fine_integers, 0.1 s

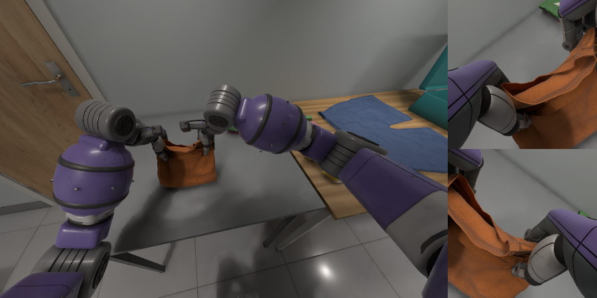R 520 -23 912, -13 8 -99, 98 14 -12, 3, tips 16 38 124, 24 56 125, 4 57 125, -12 52 122. L 518 105 912, -12 -8 -99, -98 15 11, 1, tips 14 -40 124, 17 -57 126, 3 -55 125, -12 -50 121. Base. Head -11 47. Camera 173 -16 1284, 67 -14 -73, -20 -98 0
52026,-2277,91218,-19701,-22468,337,319,1648,3843,12401,2410,5637,12491,398,5687,12542,-1213,5187,12218,51833,10496,91228,19563,-22629,-260,141,1414,-3996,12372,1667,-5740,12561,308,-5533,12528,-1232,-4974,12140,0,0,0,-1994,8208

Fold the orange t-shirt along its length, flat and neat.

54070,-2195,89737,-19351,-22010,952,0,1943,6889,10866,2010,3841,11792,427,4799,12091,-1284,5214,12157,53855,10466,89848,19217,-22164,-911,0,1856,-6970,10858,1939,-3723,11700,412,-4590,12017,-1232,-4967,12141,-19,-14,-1,-1970,8206
